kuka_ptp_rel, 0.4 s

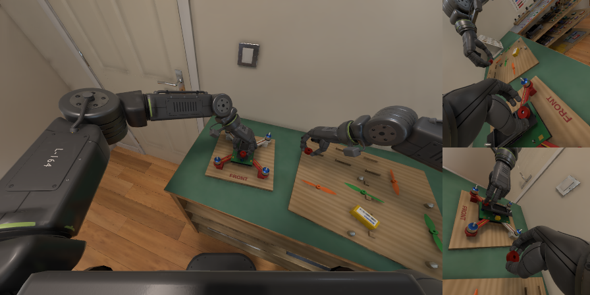R joints 116 86 -119 124 86 -50 6, 444 -300 171, 0 0 -100, 84 54 0, 18, tips 13 25 104, 21 55 105, 5 56 105, -8 36 47, -18 35 43. L joints 93 14 -105 81 125 -50 -52, 482 -84 124, 0 0 -100, 25 97 0, 32, tips 13 -17 104, 20 -61 105, 5 -62 105, -8 -34 55, -18 -33 49. Torso joints 756. Base. Head 0 50. Camera 130 -3 561, 64 0 -77, 0 -100 0

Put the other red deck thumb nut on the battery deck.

R: PTP_REL {A1 -5.07, A2 -19.68, A3 1.13, A4 -12.02, A5 7.00, A6 7.47, A7 -4.29}
R: GRIP(3.0)
L: PTP_REL {A1 8.34, A2 14.43, A3 -5.39, A4 17.10, A5 -5.45, A6 7.79, A7 16.04}
L: GRIP(32.4)
L: SET_ring({ring_x 0.1, ring_y 0.3, ring_z 0.9})
